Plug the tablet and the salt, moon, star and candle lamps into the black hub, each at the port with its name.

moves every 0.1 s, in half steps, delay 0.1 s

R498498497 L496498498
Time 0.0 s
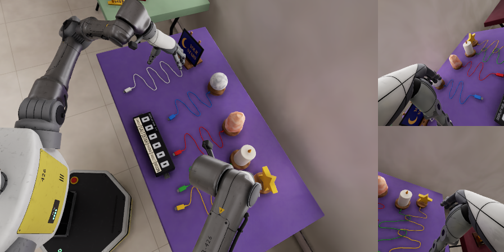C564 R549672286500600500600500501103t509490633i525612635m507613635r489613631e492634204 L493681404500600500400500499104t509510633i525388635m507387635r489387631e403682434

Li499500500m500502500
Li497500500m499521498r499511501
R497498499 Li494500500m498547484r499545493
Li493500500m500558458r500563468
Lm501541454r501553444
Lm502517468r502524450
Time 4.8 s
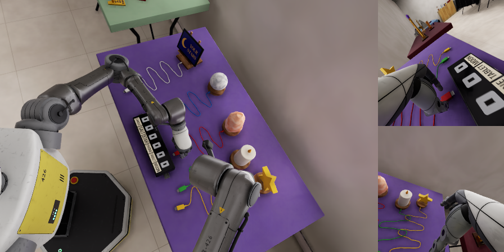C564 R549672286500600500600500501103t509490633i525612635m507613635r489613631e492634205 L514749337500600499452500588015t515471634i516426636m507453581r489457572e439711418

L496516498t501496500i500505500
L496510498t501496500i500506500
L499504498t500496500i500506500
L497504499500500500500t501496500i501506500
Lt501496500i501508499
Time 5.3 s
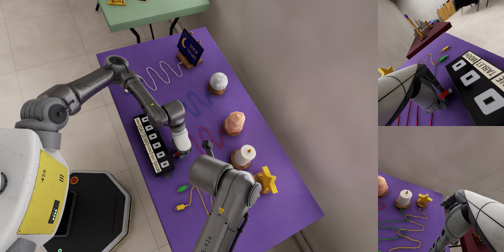C564 R549672286500600500600500501103t509490633i525612635m507613635r489613631e492634205 L514751337501600500453500588007t516465634i516431636m507453581r489457572e438713417

L498506501499500503500t500499500i501505499
L499506503496500512500t500495498i501509497m500500499r500500499
L502504503490500522500t501491497i502513496m500500496r500500497
L505504504484500536500t501489496i502514495
L507502503481500545500t501489497i502513496m500500496r500500497
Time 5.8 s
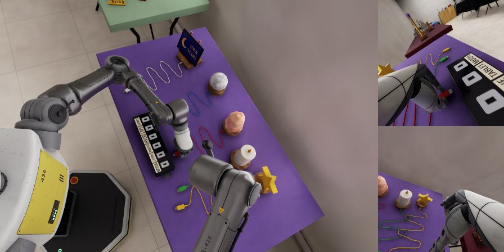C564 R549672286500600500600500501103t509490633i525612635m507613635r489613631e492634205 L514752337491599494453501588004t516464634i517434636m507453578r489457570e440712417

L507502503477500550500t501489497m500500497r500500497
L507504503475500551500t501489497m500500497r500500497
L505504504474500549500t501489497m500500497r500500497
L504506502475500548500
L503506501478500544500t501489497m500500497r500499497
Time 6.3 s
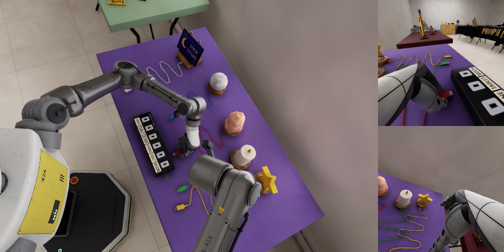C564 R549672286500600500600500501103t509490633i525612635m507613635r489613631e492634205 L515752338452583474453501588004t516464634i517435636m507453573r489457565e449713411

L502504499481500538500
L500502500487500524500t501489497m500500497r500499497
L497502499
L496500498498500504500t501489497m500499497r500499498
hold
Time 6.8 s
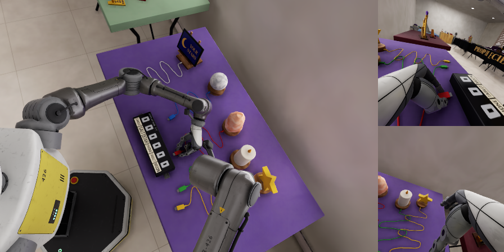C564 R549672286500600500600500501103t509490633i525612635m507613635r489613631e492634205 L515752338435567464453501588004t516464634i517435636m507453570r489455561e455716406

hold
L498498497t501485495i502515495r500499500
L498494497t502476491i504524490m500500501r500499501
L499484498t504469487i506531486r500499500
L501468502499502498500t503469486i506531485
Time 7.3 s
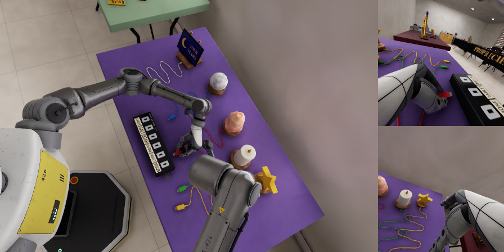C564 R549672286500600500600500501103t509490633i525612635m507613635r489613631e492634205 L515751338434566464453501588004t516463634i517435635m507452568r489454561e455716405

L501448506496506490500t503469486m500500499
L500432512495512480500t503469486
L493426519489522467500t503470487
L484430524484530456500t503470487
L477438528482534448500t503470486
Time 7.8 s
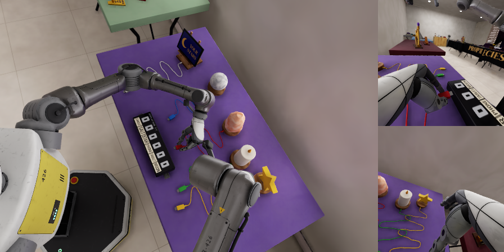C564 R549672286500600500600500501103t509490633i525612635m507613635r489613631e492634205 L515737341443575467464513592003t516463634i517435636m507452568r489454561e455711408

L472446531482534448500t503470486
L468454532482534448500t504470486
L464462534482534448500t504470487
L462468533482534448500t504470487
L457472533482534448500t504470487
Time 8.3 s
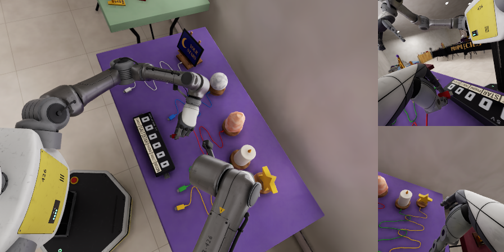C564 R549672286500600500600500501103t509490633i525612635m507613635r489613631e492634205 L509726350474591467505535593003t516462634i517435636m507452568r489454561e447710414

L454476533483534449500t504470487
L451482535483536449500t504470487
L450488533482536448500t504470487
L449492531482536448500t504470487
L445498529483534449500t504470487e445520510
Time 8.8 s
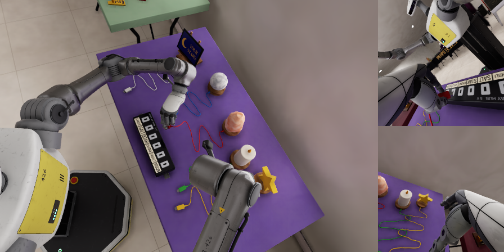C564 R549672286500600500600500501103t509490633i525612635m507613635r489613631e492634205 L498721358507590456549535580003t516462634i517435636m507452568r489454561e435713419

L445502529483534449500t504470487e437502520
L446510526482536448500t504470487e434502519
L445516522482536448500t504470487e432500519
L447524516483532454500t504470487e433504513
L452530513487526459500t504470487e439498512
